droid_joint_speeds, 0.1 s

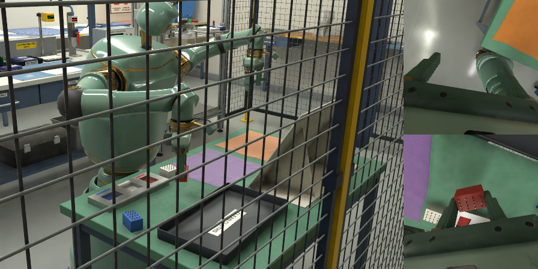R joints 116 68 -96 110 130 -111 53, 500 -351 78, 1 0 -100, 41 -91 1, 49. L joints 163 80 -126 119 154 -129 85, 414 392 176, 0 0 -100, 0 -100 0, 110. Torso joints 179. Base. Camera 1129 -1452 615, -43 84 -32, 88 47 3

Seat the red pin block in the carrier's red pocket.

[0.02, 0.18, 0.10, 0.26, 0.10, -0.13, -0.48, 0.65, 0.01, 0.02, 0.00, 0.01, 0.01, -0.02, 0.01, 0.00, 0.000, 0.000, 0.000, 0.00]
